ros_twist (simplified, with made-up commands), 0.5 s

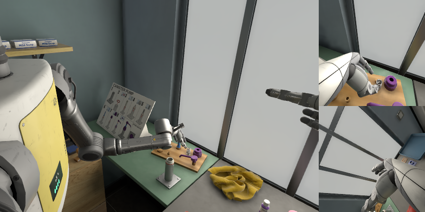R 606 -79 1451, -3 100 -9, 91 -1 -41, 104, tips 9 -10 133, 25 112 135, 7 113 135, -11 113 131. L 645 502 941, 55 -17 -82, -29 -96 0, 22, tips 14 -24 134, 17 -77 136, 7 -47 80, -11 -43 71. Base. Camera 238 -372 1598, 25 88 -41, 97 -26 4

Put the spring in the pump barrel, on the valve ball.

right_twist: {linear: {x: 0.000, y: 0.000, z: 0.000}, angular: {x: 0.00, y: 0.00, z: 0.00}}
right_gripper: {position: 0.104}
right_thumb: {thumb_x: 0.000, thumb_y: 0.000, thumb_z: 0.000}
right_index: {index_x: 0.000, index_y: 0.000, index_z: 0.000}
right_middle: {middle_x: 0.000, middle_y: 0.000, middle_z: 0.000}
right_ring: {ring_x: 0.000, ring_y: 0.000, ring_z: 0.000}
left_twist: {linear: {x: 0.032, y: -0.007, z: -0.047}, angular: {x: 0.00, y: 0.00, z: 0.00}}
left_gripper: {position: 0.022}
left_thumb: {thumb_x: 0.000, thumb_y: 0.000, thumb_z: 0.000}
left_index: {index_x: 0.000, index_y: 0.000, index_z: 0.000}
left_middle: {middle_x: 0.000, middle_y: 0.000, middle_z: 0.000}
left_ring: {ring_x: 0.000, ring_y: 0.000, ring_z: 0.000}
cmd_vel: {linear: {x: 0.000, y: 0.000}, angular: {z: 0.000}}
